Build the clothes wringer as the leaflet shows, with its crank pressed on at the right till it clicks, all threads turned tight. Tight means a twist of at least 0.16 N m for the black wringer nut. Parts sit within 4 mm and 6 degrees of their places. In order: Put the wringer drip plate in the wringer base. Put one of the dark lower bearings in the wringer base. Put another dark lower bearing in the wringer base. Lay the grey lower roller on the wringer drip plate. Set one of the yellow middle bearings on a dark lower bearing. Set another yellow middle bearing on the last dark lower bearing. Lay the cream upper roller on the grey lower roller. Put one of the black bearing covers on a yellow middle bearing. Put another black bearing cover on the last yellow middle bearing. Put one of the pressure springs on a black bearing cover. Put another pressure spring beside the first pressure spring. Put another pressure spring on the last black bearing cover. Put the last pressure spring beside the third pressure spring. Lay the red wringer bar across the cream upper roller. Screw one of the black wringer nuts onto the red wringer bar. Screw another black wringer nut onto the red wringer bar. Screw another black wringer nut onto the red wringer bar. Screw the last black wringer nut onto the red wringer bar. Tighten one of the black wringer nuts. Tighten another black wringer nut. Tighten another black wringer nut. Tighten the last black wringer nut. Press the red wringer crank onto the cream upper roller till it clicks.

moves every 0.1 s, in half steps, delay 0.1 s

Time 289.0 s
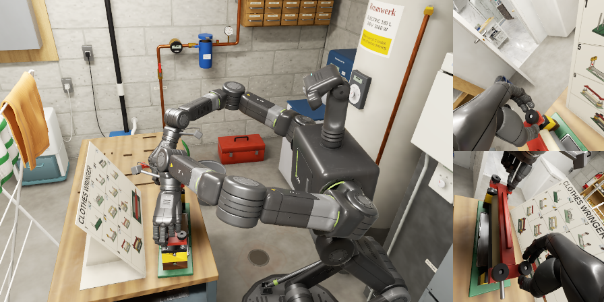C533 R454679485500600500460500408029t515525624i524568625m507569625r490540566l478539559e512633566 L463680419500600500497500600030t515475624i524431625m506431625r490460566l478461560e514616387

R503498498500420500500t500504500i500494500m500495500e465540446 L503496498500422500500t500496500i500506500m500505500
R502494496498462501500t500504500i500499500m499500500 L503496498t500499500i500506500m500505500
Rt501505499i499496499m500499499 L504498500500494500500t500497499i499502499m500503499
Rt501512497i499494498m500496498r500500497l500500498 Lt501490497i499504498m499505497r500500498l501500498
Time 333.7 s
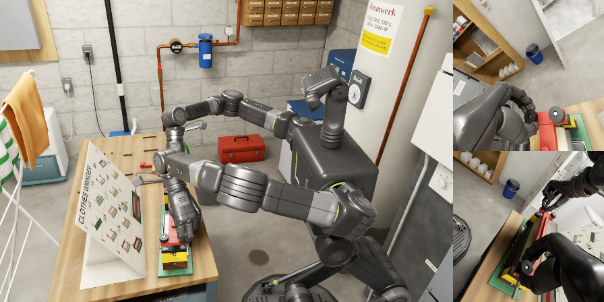C533 R467680487500600500512500401020t514530624i524564625m506564625r490540564l479539557e512639567 L475680420500600499449500586020t515471624i524437625m506435625r490460564l479461557e516611391

R503496498501590502500m500492498 L504498500502590499500t500488497i499506498m500506498l500500498
R503496498501596502500t501517495r500500497l500500498 L503498498500594500500r500500497l500500498
R501498497500590500500e522468517 L503498498500588500500t499487496i499508498r500500497l500500498e524478459
R501498497500588500500t502517495i498491497r500501497l500501498 L502498499500588500500t499484495i499509498m500506498l500499498
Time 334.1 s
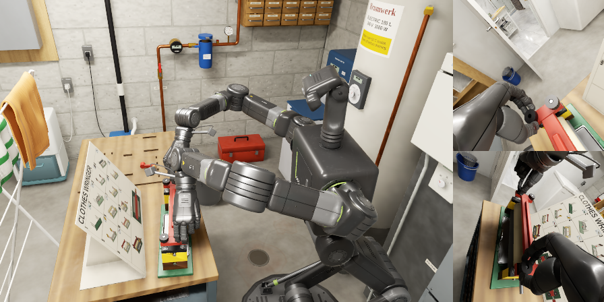C533 R467680487500600500460500408019t515530624i524564626m506564625r490540560l479539554e518635574 L475680420500600500500500600019t516471624i524437625m506436625r491460561l479460555e519606386

R502498499500588500500e500460488 L502498499500588500500t499483495m500507498r500499497l500499498
R501498497500590500500 L501498497500590500500i499509497l500499498
R501498497500596500500r499501498l500501499 L502498496502594499500t499483495m500507497e539498425
R501498497500606500500 L502498496502602499500r499499499l500499499
